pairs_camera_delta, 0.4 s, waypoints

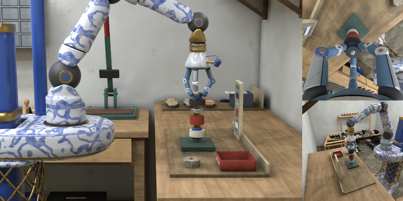R 166 -26 1667, 1 99 15, -97 4 -23, 35, tips 0 -25 146, 24 10 146, -20 15 146. Base. Camera 457, 0 -99 -16

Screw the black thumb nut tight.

position x=+0 y=-12 z=-3 rotation rx=-0.1 ry=+0.0 rz=+0.1 grip=+14 thumb thumb_x=+0 thumb_y=-10 thumb_z=+0 index index_x=+8 index_y=+6 index_z=+0 middle middle_x=-9 middle_y=+4 middle_z=+0 | base forward=+0 left=+0 turn_left=+0.0
